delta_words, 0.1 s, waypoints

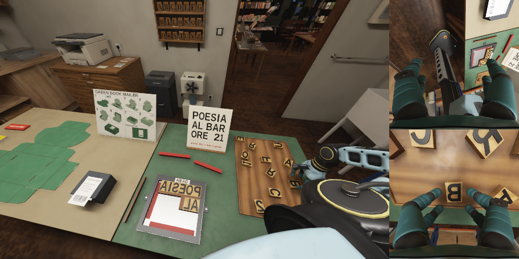R 492 595 265, 0 100 -1, 10 1 100, 44, tips 19 -30 131, 19 30 131, -19 30 131, -19 -30 131. L -474 304 -88, 35 92 16, 28 -27 92, 112, tips 19 66 131, 19 -66 131, -19 -66 131, -19 66 131. Base. Camera 654, 0 70 72, 100 0 0

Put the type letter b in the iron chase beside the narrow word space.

R left 2 near 1 open 1t500500500i500500500m500500500 L left 1 tipaway 0 B500500500
